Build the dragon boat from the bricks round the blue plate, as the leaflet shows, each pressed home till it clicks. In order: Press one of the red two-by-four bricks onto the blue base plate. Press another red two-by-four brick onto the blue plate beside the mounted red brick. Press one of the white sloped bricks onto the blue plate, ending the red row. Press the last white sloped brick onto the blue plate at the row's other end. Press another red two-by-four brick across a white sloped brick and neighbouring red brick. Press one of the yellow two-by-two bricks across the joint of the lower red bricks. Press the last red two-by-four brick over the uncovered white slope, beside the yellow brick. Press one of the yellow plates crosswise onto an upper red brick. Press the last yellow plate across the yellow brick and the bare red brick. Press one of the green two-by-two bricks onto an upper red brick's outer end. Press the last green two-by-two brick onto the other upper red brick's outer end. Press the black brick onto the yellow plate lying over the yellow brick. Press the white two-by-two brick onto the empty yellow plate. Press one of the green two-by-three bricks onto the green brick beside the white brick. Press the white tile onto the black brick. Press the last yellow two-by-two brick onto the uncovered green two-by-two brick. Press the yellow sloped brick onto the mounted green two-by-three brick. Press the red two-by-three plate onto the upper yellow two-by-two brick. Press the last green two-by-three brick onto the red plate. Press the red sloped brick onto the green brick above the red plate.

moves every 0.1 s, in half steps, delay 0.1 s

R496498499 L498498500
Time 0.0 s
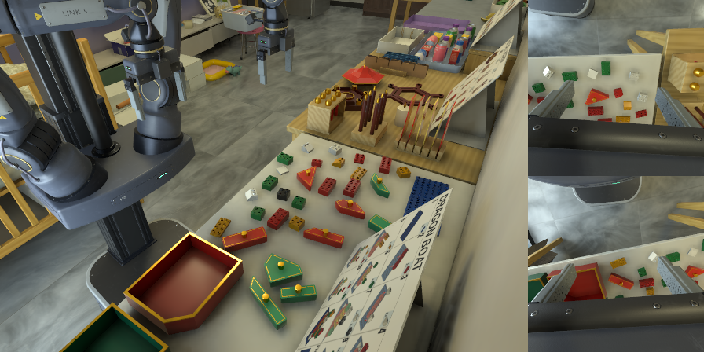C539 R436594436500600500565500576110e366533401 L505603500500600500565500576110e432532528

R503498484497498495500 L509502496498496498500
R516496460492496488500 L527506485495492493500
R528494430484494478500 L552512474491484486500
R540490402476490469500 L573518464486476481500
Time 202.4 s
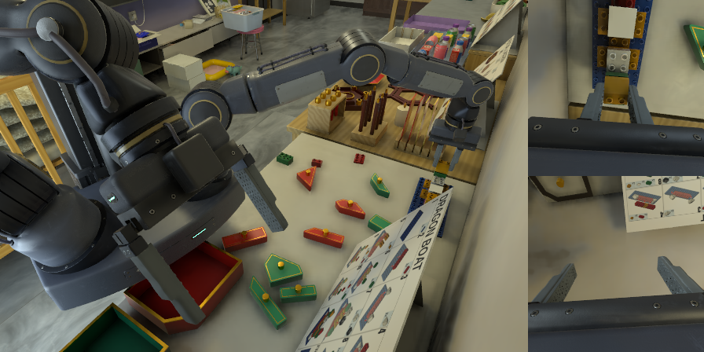C539 R493565300551577462559500580110e386509326 L620649443500600500413500550030e546565431

L496520500
L496518500
hold
L496518500500498500500
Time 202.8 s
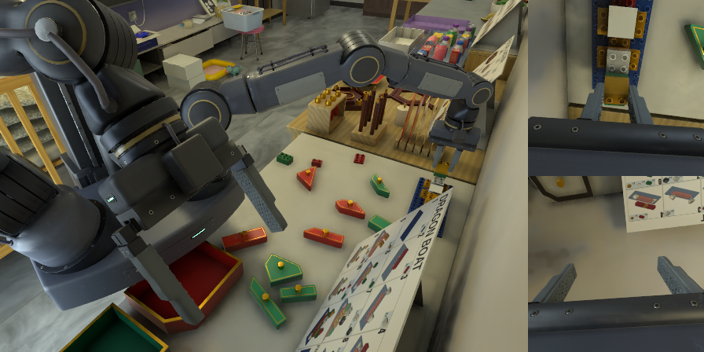C539 R493565299551577462559500580110e386509325 L620649443500600500413500549030e546566431

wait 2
L496508500500500500500
L496500500500500500514
L496498500
hold
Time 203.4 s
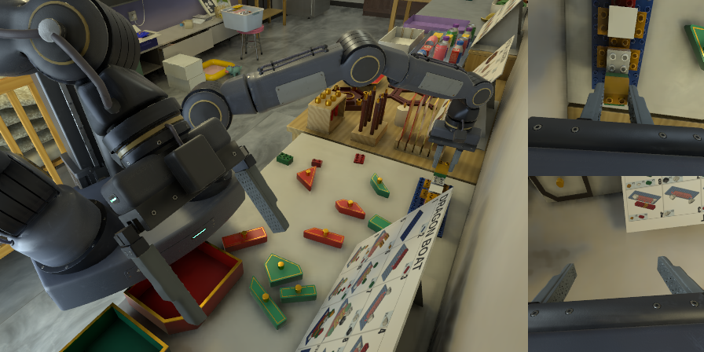C539 R494565300551577462559500580110e386510326 L620649443500600500413500549030e546565431

hold
L498496500
hold
hold
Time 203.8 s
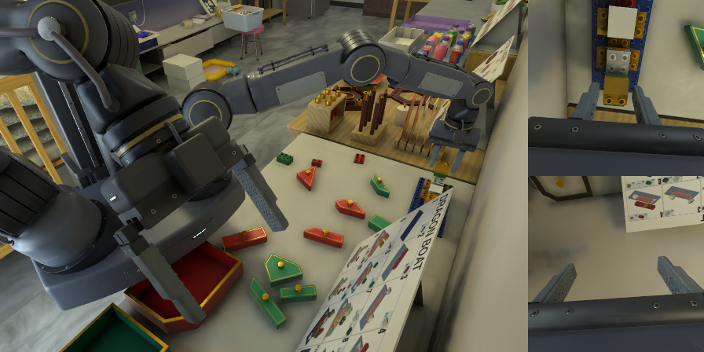C539 R494565300551577462559500580110e385509326 L619649443500600500413500549044e546565431

hold
L498476500
L496454500
L489442507500498500500
L479444517500498500495
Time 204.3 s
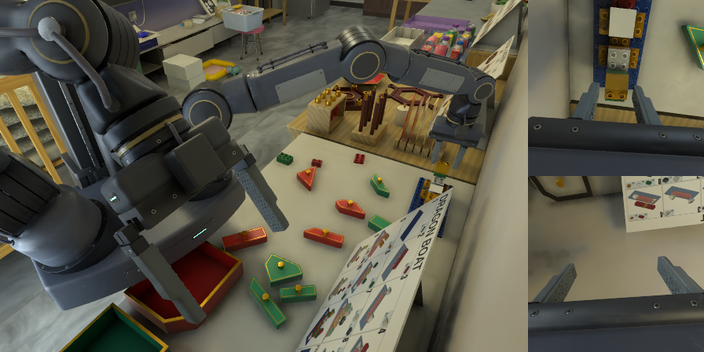C539 R494565300551577462559500580110e385509326 L619643443500600500413500549044e545560431

L462468533500496500500
L446496548500494500500
L431518563500494500500
L421528572500492500500
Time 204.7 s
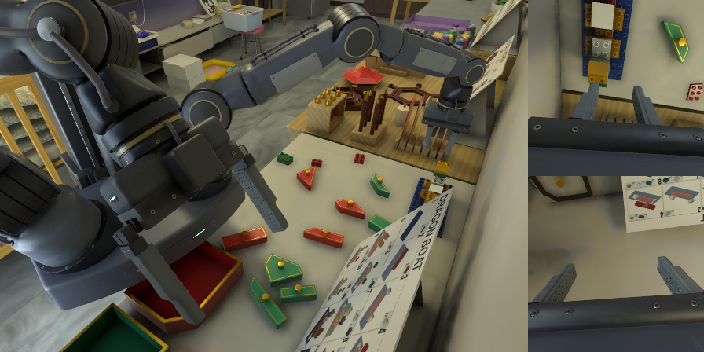C539 R494565300551577462559500580110e386509326 L611639451500600500411500546039e539549435

L414534578500490500500
L414534578500490500500
L412534578500492500500
L414532576500492500500
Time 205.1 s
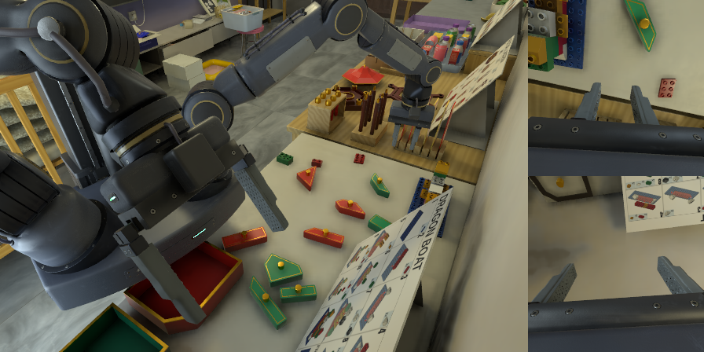C539 R494565300551577462559500580110e386509326 L593647468500600500408500540039e533542443

L421530571500492500500
L433526561500494500500
L448520548
L464512531500498500500
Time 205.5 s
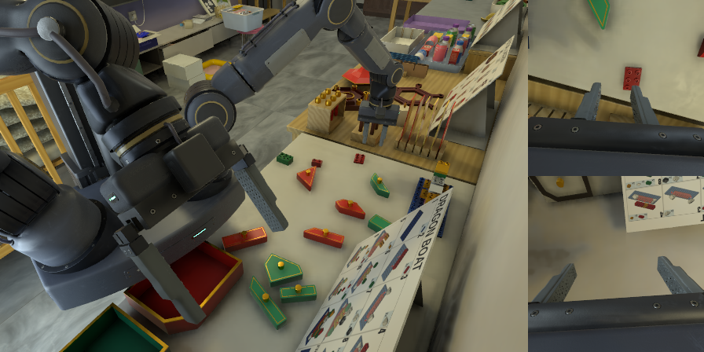C539 R494565300551577462559500580110e386509325 L577653483500600500406500535039e530541450

L481506515
hold
L498498500
hold
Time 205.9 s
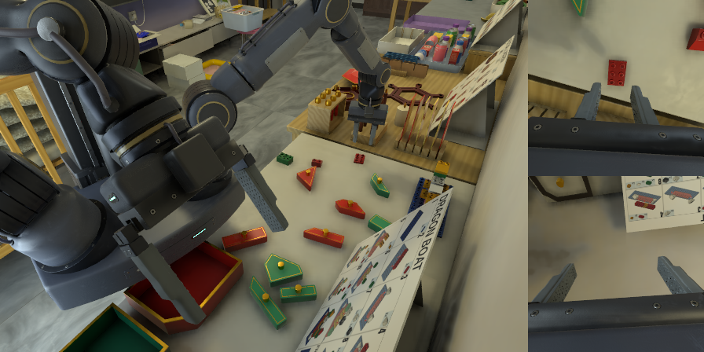C539 R494565300551577462559500580110e386509325 L574655485500600500406500535039e529541452

L498500502502500500496
L500514506
L499530508500500500500
L499540508
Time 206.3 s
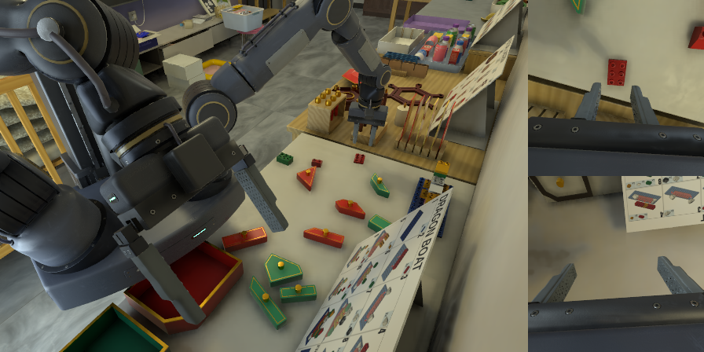C539 R494565300551577462559500580110e386509326 L574658487500600500406500535037e531544452

L500542506
L498542502
L498540502
L498536502
